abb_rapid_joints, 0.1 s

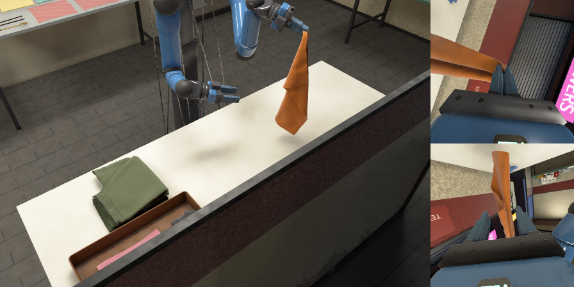R joints 28 -11 127 74 -90 -63, 443 -166 308, 56 79 -25, -81 58 1, 56. L joints -37 39 123 -56 -102 -74, 582 63 575, 86 37 -36, 33 15 93, 6. Torso joints 757. Base. Camera 1312 -1109 1246, -52 50 -69, 69 72 0
T_ROB_R: MoveAbsJ [28.1,-11.1,126.9,74.0,-89.7,-62.9], vmax, fine, tool0;
T_ROB_R: g_MoveTo 55.9;
T_ROB_L: MoveAbsJ [-37.1,39.1,123.4,-55.8,-101.5,-74.2], vmax, fine, tool0;
T_ROB_L: g_MoveTo 6.2;
Set_torso [757.0];
Set_base [0.0,0.0,0.0];

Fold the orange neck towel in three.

T_ROB_R: MoveAbsJ [28.6,-9.6,125.9,74.8,-91.5,-62.9], vmax, fine, tool0;
T_ROB_R: g_MoveTo 51.9;
T_ROB_L: MoveAbsJ [-34.4,37.9,127.1,-46.8,-100.8,-77.9], vmax, fine, tool0;
T_ROB_L: g_MoveTo 7.6;
Set_base [0.0,-0.1,0.0];
